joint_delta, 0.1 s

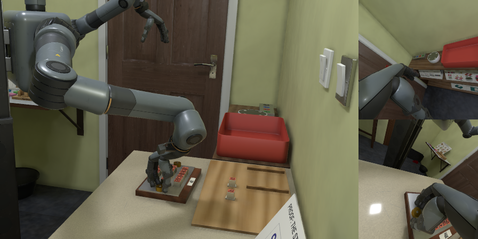R joints -39 67 20 108 106 -84 -102, 264 -474 40, 0 -1 -100, -7 100 -1, 33, tips 17 22 123, 26 71 124, 6 71 124, -13 40 66. L joints 67 59 -37 116 62 -98 60, 588 148 414, 0 0 -100, -100 0 0, 96, tips 17 13 122, 29 -106 123, 6 -107 125, -18 -107 121. Torso joints 668. Camera -251 -1318 506, 54 80 -26, 83 -55 5

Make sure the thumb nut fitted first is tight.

R495501509505504496503501t500500500i500501500r500500500 L500500500500500500500500
